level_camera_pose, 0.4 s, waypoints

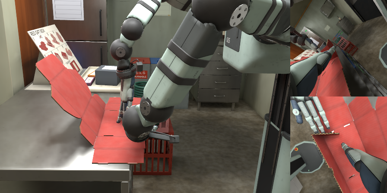R 2 330 907, 74 64 21, -62 77 -16, 29, tips 46 87 62, 22 121 82, 0 138 72, -15 122 82. L 2 390 717, 0 96 27, 0 27 -96, 24, tips 47 -87 62, 23 -121 81, 5 -126 89, -15 -122 82. Base. Camera 1244, 1 31 95, 100 -2 0
R501583477574564521438577484029t500500500i500500500m500500500r500500500 L501597429500596527500527404024t500500500i500500500m500500500r500500500 B500500500

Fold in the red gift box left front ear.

R501584477577560521442580484027t500500501m506497505r500499500 L497599439506596526476526406023i500501500m498499498
